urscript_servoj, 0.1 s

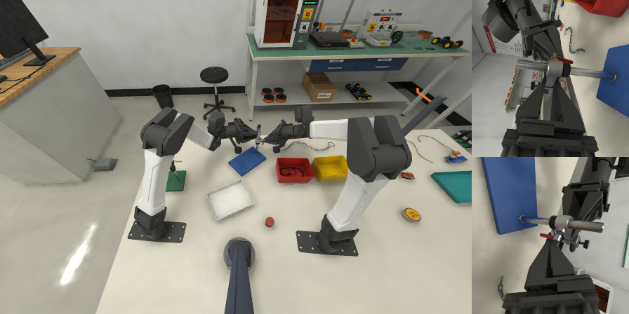R joints 11 16 115 6 49 54, 449 -83 94, 39 74 -55, 24 50 83, 0. L joints 25 36 113 -52 44 84, 463 -54 115, 33 -94 -9, -2 9 -100, 16. Camera -85 5 639, 62 4 -78, 7 -100 0
servoj([0.1944, 0.2847, 2.0012, 0.0995, 0.8625, 0.9492]) # right
rq_move(255) # right
servoj([0.4313, 0.6333, 1.9638, -0.9006, 0.7679, 1.4680]) # left
rq_move(201) # left

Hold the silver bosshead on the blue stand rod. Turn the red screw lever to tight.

servoj([0.1984, 0.2378, 2.0669, 0.0610, 0.8927, 0.9603]) # right
servoj([0.4321, 0.6333, 1.9638, -0.9019, 0.7677, 1.4682]) # left
rq_move(235) # left
